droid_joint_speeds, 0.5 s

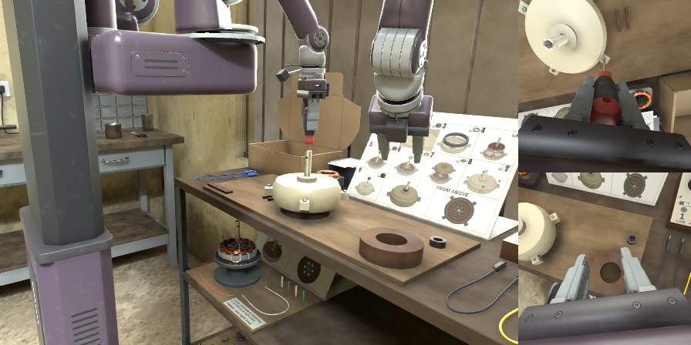R joints 40 34 37 115 120 43 -9, 388 -293 221, 59 28 -76, 45 -89 2, 46. L joints -16 41 29 75 1 35 -8, 491 65 228, -1 -1 -100, 40 92 -1, 32. Torso joints 889. Base. Camera -242 -705 352, 57 78 -24, 81 -59 1

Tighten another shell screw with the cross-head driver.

[0.00, 0.00, 0.00, 0.00, 0.00, 0.00, 0.00, 0.51, 0.01, 0.02, -0.01, -0.02, 0.00, 0.02, -2.21, 0.76, 0.000, 0.000, 0.000, 0.000]
